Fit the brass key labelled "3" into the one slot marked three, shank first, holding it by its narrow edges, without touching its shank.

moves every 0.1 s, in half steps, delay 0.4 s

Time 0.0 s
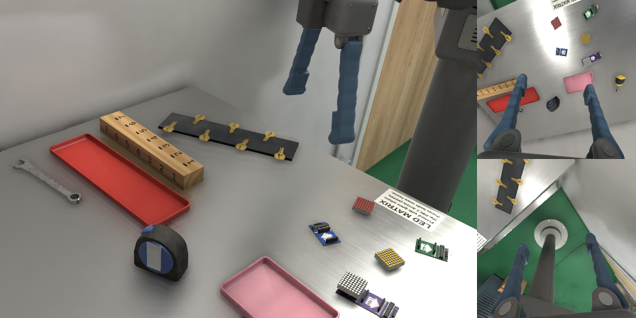C533 R542569521500600500465500594124e574498598 L534575395500600500535500406124e526538473

hold
L497500497
L486496491497506503500
L466492476490514509500
L438484461482528514500e500532483
L408478448475540521500e499548474
L383470443467554524500e500562466
L359464444464568527500e503570458
L338460458458584527500e507578453
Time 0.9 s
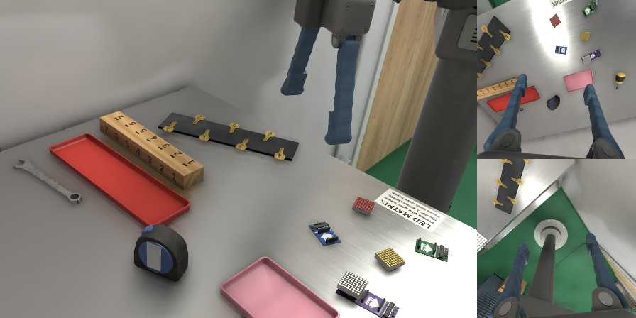C533 R542569521500600500465500594124e574498598 L533574394499600498532499405124e526538473

L324464478457594524500e512584447
L320476507458604520500e517590444
L324492536461610513500e523590440
L337516562465614508500e528588438
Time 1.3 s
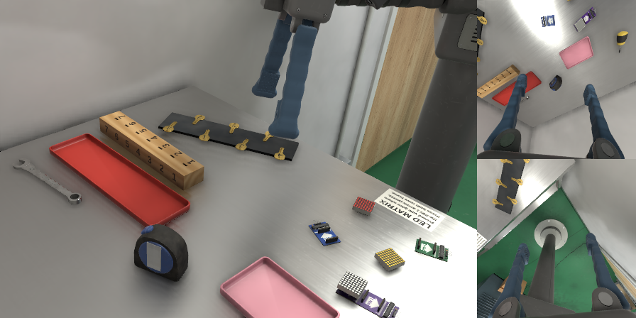C533 R542569521500600500465500594124e574498598 L516570384485598484507485401124e527547468

L357538583471614502500e532584439
L382560597479608499500e535578443
L410574603487600495500e534568444
L437580598492588493500e533560453
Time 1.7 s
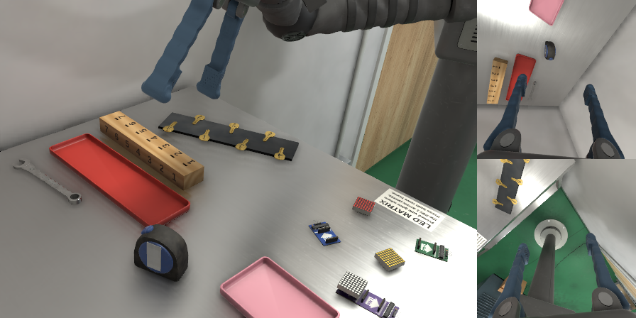C533 R542569521500600500465500594124e574498598 L490565382466591477463465414124e529560459

L461578586497574492500e530548460
L478568569499558491500e525536469
L490550550502540494500e517526479
L496528528501524496500e511514487
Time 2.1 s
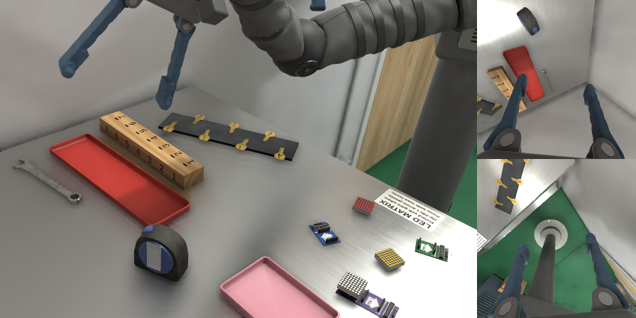C533 R542569521500600500465500594124e574498598 L465573396456589490418455464124e534572449

L499512513
hold
hold
hold
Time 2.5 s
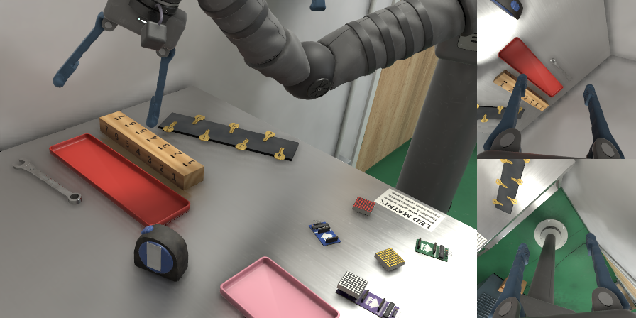C533 R542569521500600500465500594124e574498598 L460585409460591504409460497124e538579444

L508506518
L516512536501502498479e527530463
L524518554500506494500e550538414
L529522560500510489500e553528394
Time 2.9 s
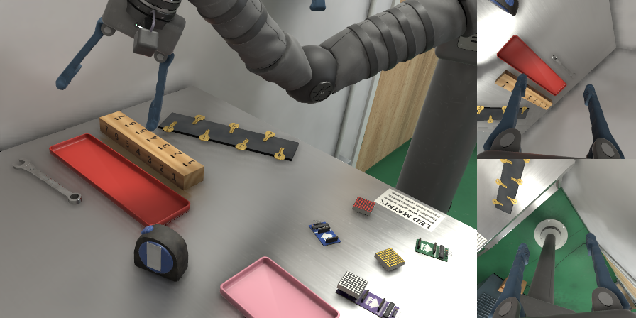C533 R542569521500600500465500594124e574498598 L460586410460592506408460501124e539579443

L533526564501512485500e547514404
L534530573504512484474e536506428
L541536588503514482500e531500441
L548546604504518478462e524498453
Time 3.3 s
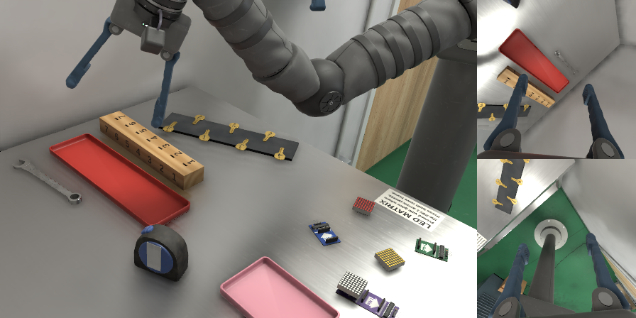C533 R542569521500600500465500594124e574498598 L462588416462592506408461503110e542583438

L552554618503522475500e516496470
L550562622502522473466e504496489
L542568621502524471500e491498512
L533574615503524469500
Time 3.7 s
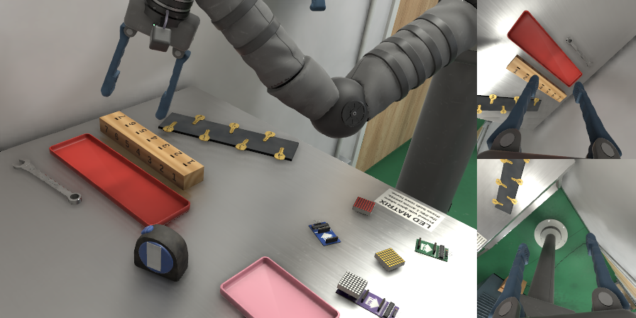C533 R542569521500600500465500594124e574498598 L467592426469595508405468508077e549585425

L519578601503524469500
L506576586502522473500
L497570565501516481500
L489560545501512487500
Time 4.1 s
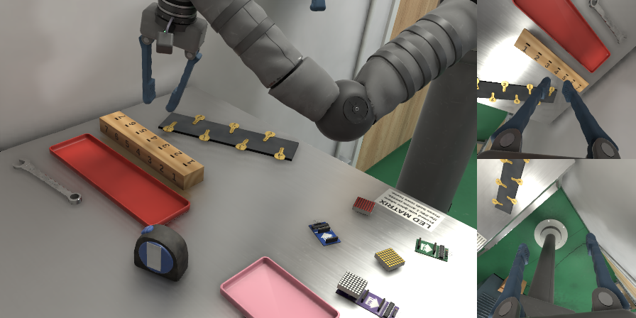C533 R542569521500600500465500594124e574498598 L474601446484598511404482520027e551585422

L489544528
L490528515
L495514509
hold
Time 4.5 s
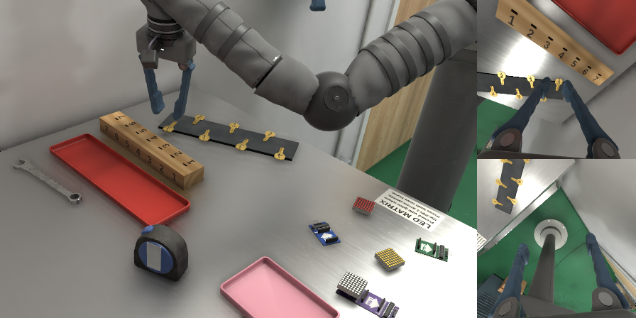C533 R542569521500600500465500594124e574497598 L476615462503599513405498532027e547585430

hold
hold
L499510497500496500500
L499520497500494500500
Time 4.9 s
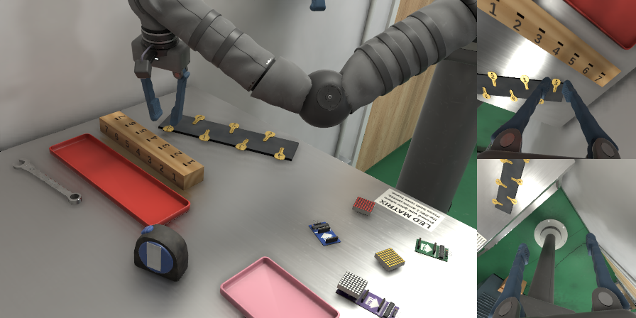C533 R542569521500600500465500594124e574498598 L474620465505599513406500534027e546587436

L499528497500492500500
L501528498500492500500
L500524500
L500522500
L498518499
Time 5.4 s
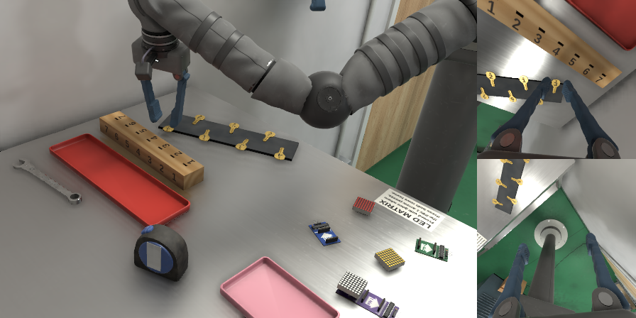C533 R542569521500600500465500594124e574498598 L474621465505599513406500533027e546588437

L500516500
L500512500
hold
L500504500
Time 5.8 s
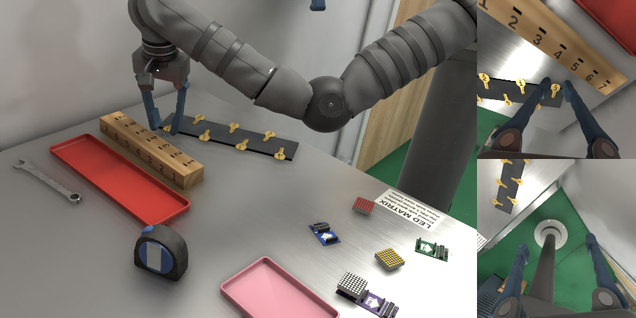C533 R542569521500600500465500594124e574498598 L474626465504599514404500530027e547591439

hold
hold
L502502501
hold
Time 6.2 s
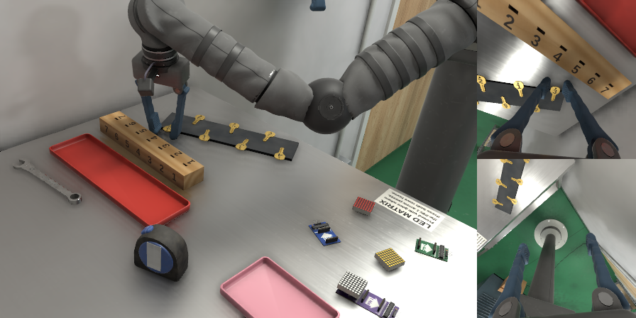C533 R542569521500600500465500594124e574498598 L474628465504599513404500529027e548592440

hold
hold
L502502501500498500486
hold
hold
L501502503500500500500
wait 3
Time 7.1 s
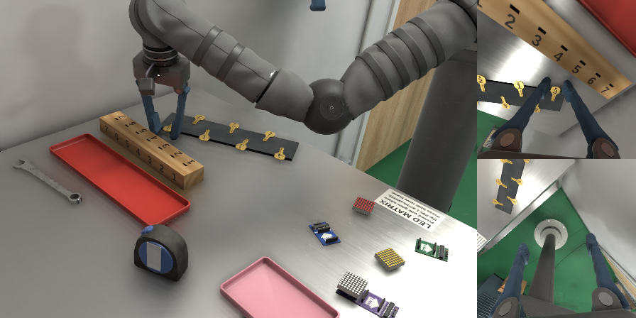C533 R542569521500600500465500594124e574498598 L474628465504599513404500529027e548593440

L500500500500500500493
L500500500500500500504
hold
hold
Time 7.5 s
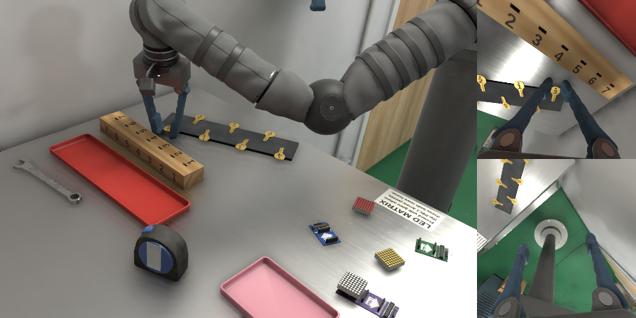C533 R542569521500600500465500594124e574498598 L475628465504599513404500529019e548593440

hold
hold
hold
hold
L499480497497500501500
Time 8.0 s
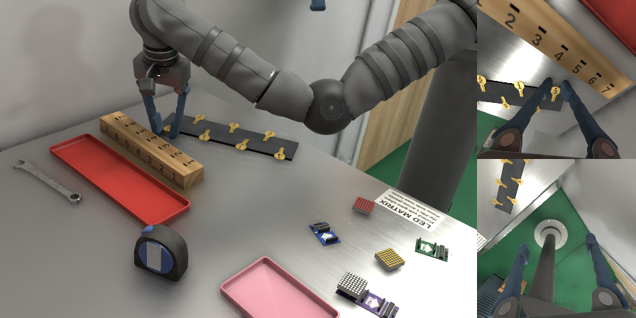C533 R542569521500600500465500594124e574498598 L475628465504599513404500529018e548593440

L500460496494502504500
L498444489483504511500
L499442485475506516500
L497448480466508521500
L498452478464510523500e497470458
L498460476461510524500
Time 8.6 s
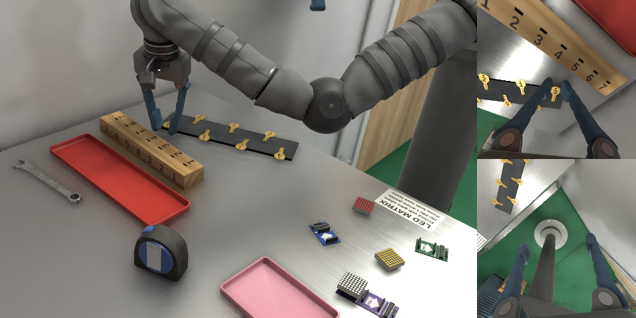C533 R542569521500600500465500594124e574498598 L474624465503599511404499529019e548592439

L500462472461510524500
L501466470461510524500
L499468470461508524500
L499472468461508524500
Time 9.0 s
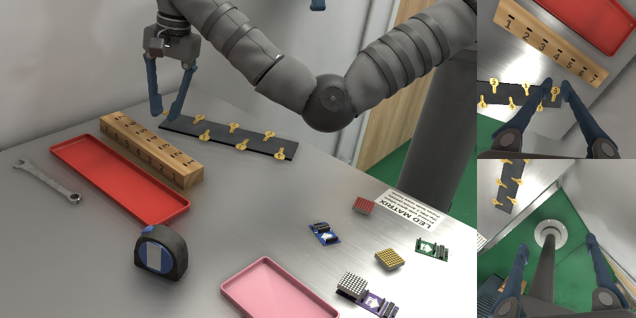C533 R542569521500600500465500594124e574498598 L474615461491599492406494534019e547587433

L499474468461508524500
L500476466459510523500
L499478468459510523500
L499482468458510525500
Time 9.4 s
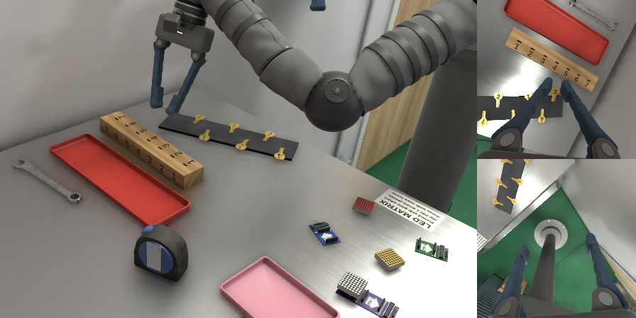C533 R542569521500600500465500594124e574498598 L474610456477593471409490541019e547583427

L499484468460510526500
L499488468460510526500e512492473
L499490468460508526500
L501494470458508525500
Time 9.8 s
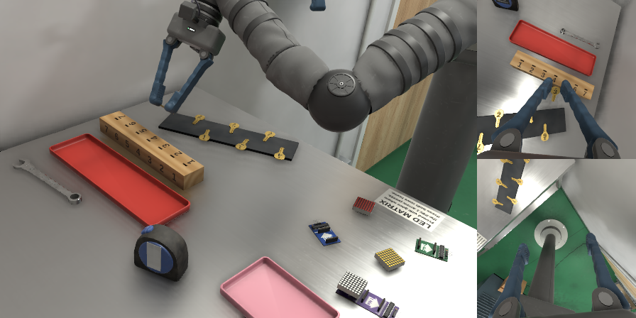C533 R542569521500600500465500594124e574498598 L474606451463580452413489549019e548580421

L500496472460508526500
L501498475461510524500
L502500477461510524500
L503502482462510522500
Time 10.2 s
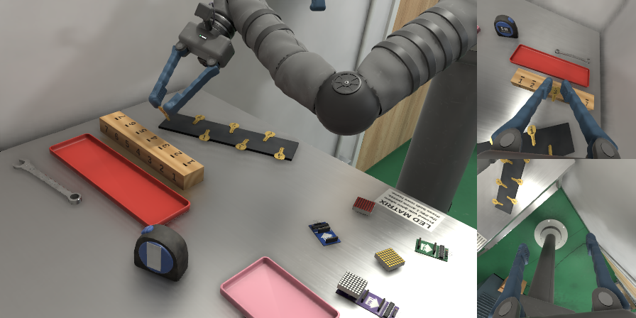C533 R542569521500600500465500594124e574498598 L474604446450560438418489556019e550579417

L503506486464508521500
L501506487469508520500
L502506490474506518500
L501506492480506514500e508506495
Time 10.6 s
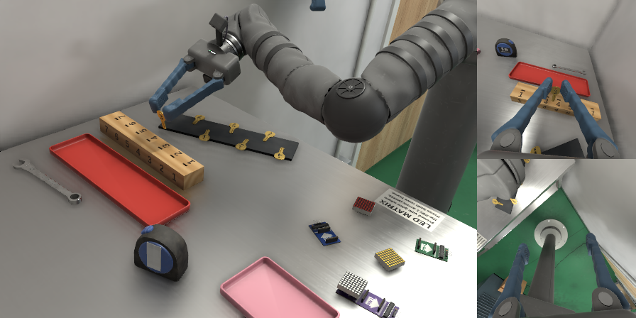C533 R542569521500600500465500594124e574498598 L474603441440538430422492562019e553580414

L502508494483504511500
L501510496489504507500
L501512496494502504500
hold
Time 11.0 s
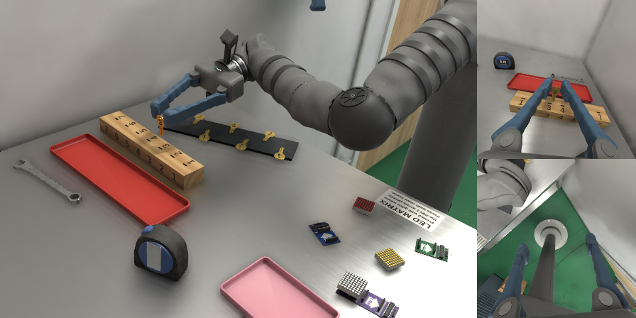C533 R542569521500600500465500594124e574498598 L475604439434520428425495566018e556583413

hold
hold
hold
L498502499
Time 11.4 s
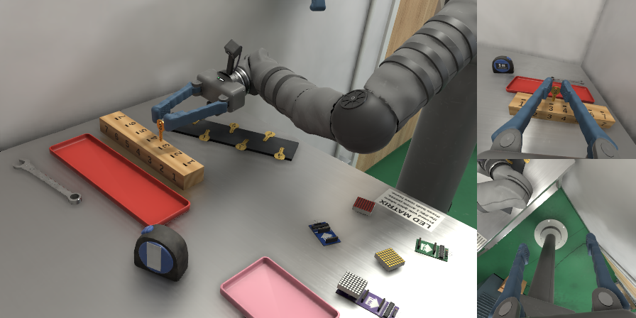C533 R542569521500600500465500594124e574498598 L475606439432511428427496568018e557584413

L498506499498500499500
L498510499
L500512500
L501510498
L500510500
L500508500
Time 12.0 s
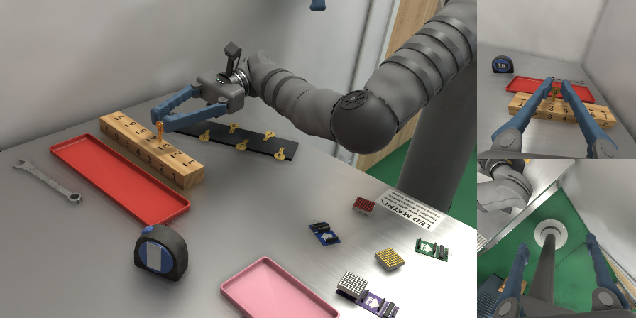C533 R542569521500600500465500594124e574498598 L475607438432511428427497568018e557584413

L500508500500498500500
L500508500
L500510500
L500512500
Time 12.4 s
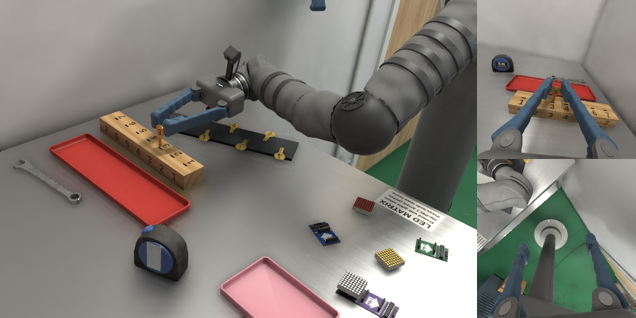C533 R542569521500600500465500594124e574498598 L475608438432510428427497568018e557585413

L500512500
L500514500
L500514500
L500514500
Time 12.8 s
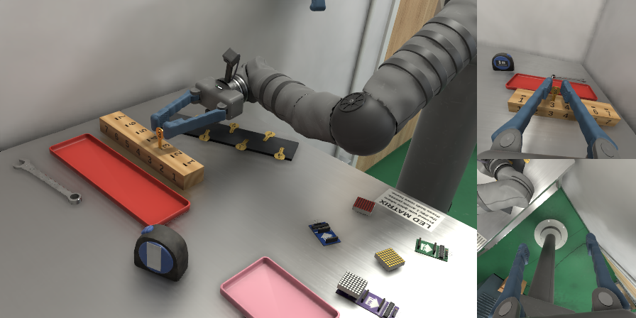C533 R542569521500600500465500594124e574498598 L475610438432510427427497568018e557586414

L500514500
L500512500
L500510500
L500506500
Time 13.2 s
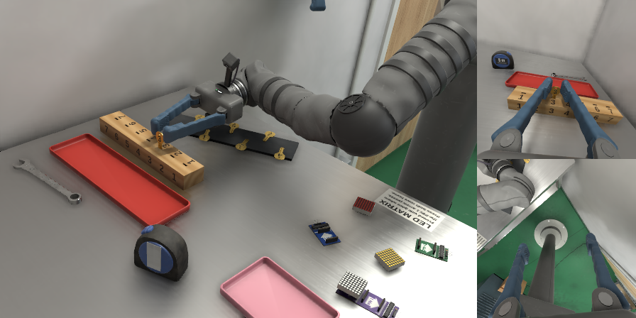C533 R542569521500600500465500594124e574498598 L475612438432510427427497568018e558587414

L500504500
hold
hold
L500500500
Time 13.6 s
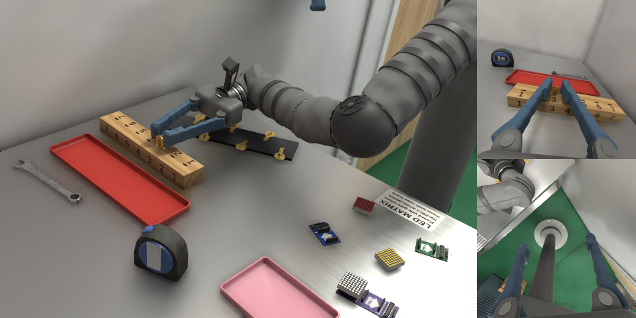C533 R542569521500600500465500594124e574498598 L475614438432510427427497568018e558587415

hold
hold
hold
L500500500500500500533
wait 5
L500494500500500500515
L502482501
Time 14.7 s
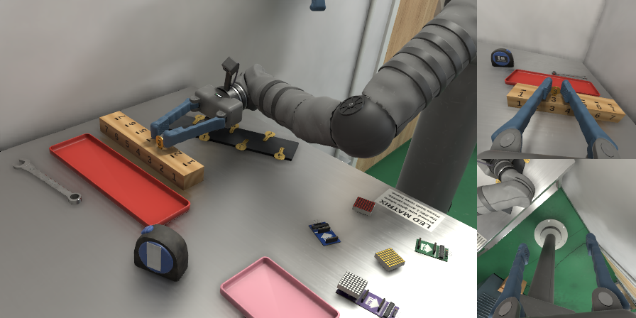C533 R542569521500600500465500594124e574498598 L475614438432510427427497568028e558587415

L504464501500500500530
L504442506
L507428509499500502534e508506495
L510428512e517520500
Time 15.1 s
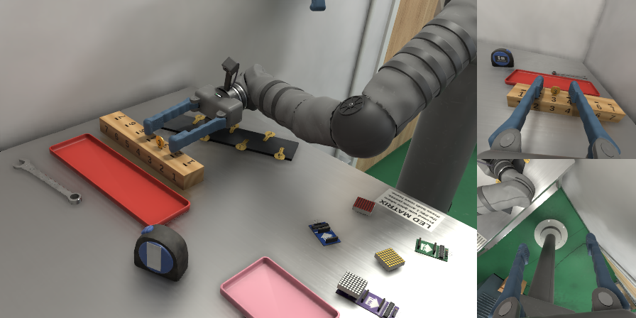C533 R542569521500600500465500594124e574498598 L475614438432510427427497568066e558587415

L513442511500500500512e523532507
L510458508e518530509
L507474505e514524509
hold
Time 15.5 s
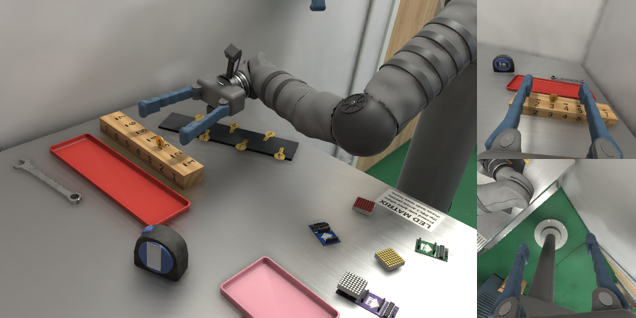C533 R542569521500600500465500594124e574498598 L475606439432510427427497568112e558586413

L502494501
hold
hold
hold
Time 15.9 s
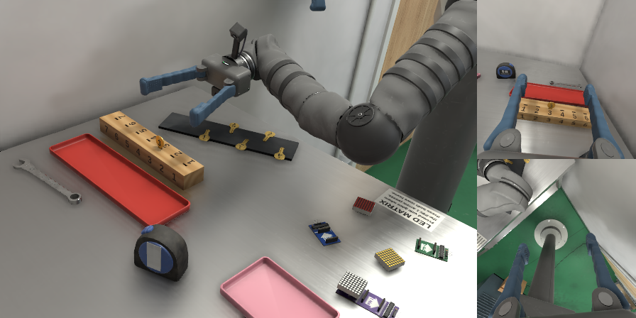C533 R542569521500600500465500594124e574498598 L477598441432511428427497568124e561591415

hold
hold
hold
hold
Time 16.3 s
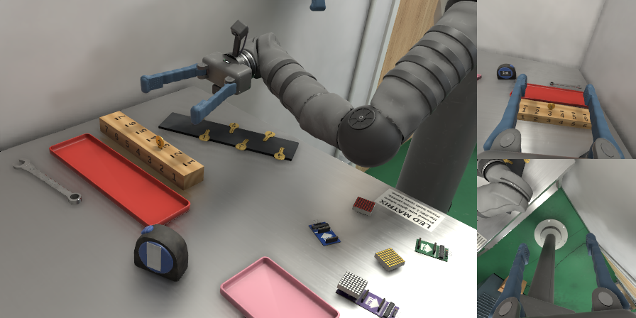C533 R542569521500600500465500594124e574498598 L477597441432510427427497568124e562592415

hold
hold
hold
hold
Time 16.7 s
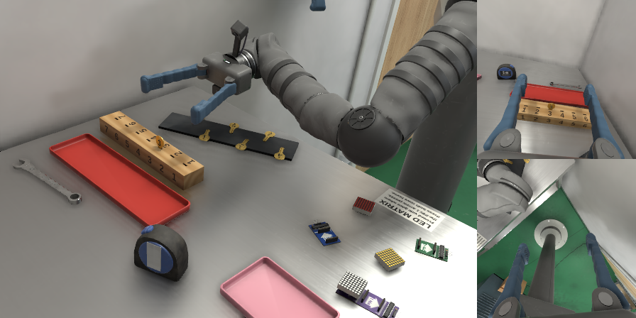C533 R542569521500600500465500594124e574498598 L477597441432510427427497568124e562592415

hold
hold
hold
hold
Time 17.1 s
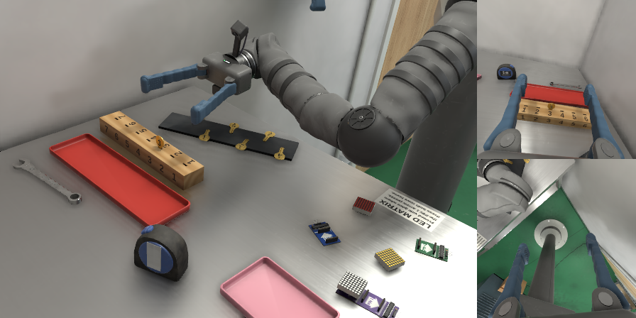C533 R542569521500600500465500594124e574498598 L477597441432510427427497568124e562592415

done
